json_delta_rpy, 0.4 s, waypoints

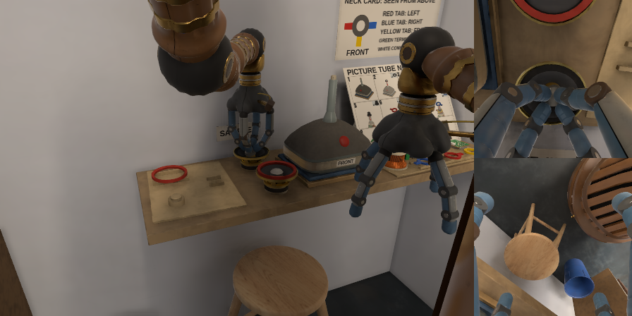R 313 -264 838, 0 0 -100, 0 100 0, 195, tips 0 -110 179, 109 0 179, 0 109 179, -109 0 179. L 722 -125 835, 0 1 -100, -72 69 1, 13, tips 0 15 177, 18 1 179, 0 -17 178, -18 0 179. Camera -91 261 1180, 85 -36 -39, -40 -92 -2

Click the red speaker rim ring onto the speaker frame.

{"right": {"position": {"x": -0.1, "y": 0.5, "z": 0.2}, "rotation": {"roll": -0.1, "pitch": -0.1, "yaw": 0.0}, "ring": {"ring_x": 0.1, "ring_y": 0.0, "ring_z": 0.0}}, "left": {"position": {"x": 8.7, "y": 67.2, "z": 22.9}, "rotation": {"roll": -0.1, "pitch": -0.1, "yaw": -1.3}, "grip": 0.20, "thumb": {"thumb_x": 0.0, "thumb_y": 15.1, "thumb_z": 1.2}, "index": {"index_x": 12.4, "index_y": -0.7, "index_z": 0.1}, "middle": {"middle_x": 0.0, "middle_y": -14.1, "middle_z": 0.4}, "ring": {"ring_x": -12.4, "ring_y": -0.2, "ring_z": 0.0}}}
